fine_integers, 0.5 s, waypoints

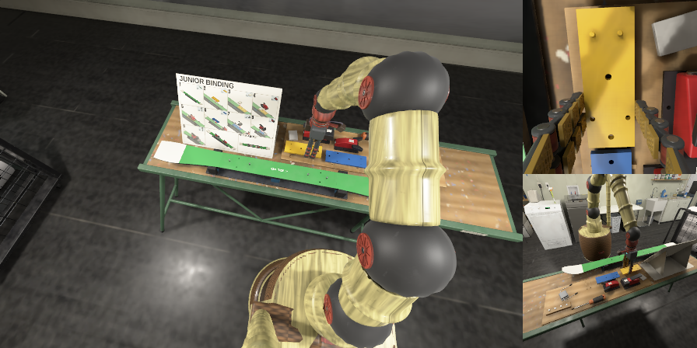R 614 66 56, 1 0 -100, 100 -7 1, 57. Base. Camera 44 202 874, 45 6 -89, 14 -99 0
61432,6588,5641,22885,21426,39,5722,0,0,0

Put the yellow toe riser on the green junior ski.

53555,5842,12011,22713,21256,480,4765,-16,21,1
